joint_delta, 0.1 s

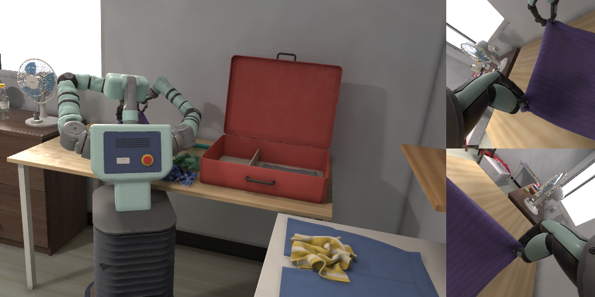R joints 104 49 -42 66 120 -95 10, 695 -110 190, 4 6 -100, 53 85 7, 0, tips 12 36 102, 14 50 104, 4 48 104. L joints 146 43 -90 108 131 -120 155, 507 11 191, 3 6 -100, -92 -39 -5, 0, tips 13 -37 102, 14 -49 105, 4 -47 104. Torso joints 86. Base. Camera -1589 150 748, 90 -30 -31, -29 -95 8

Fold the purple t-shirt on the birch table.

R517514505499520480515499t504521489i502482492m500493496 L534489498475532486491500t503480489i503519492m500506497 B500500500
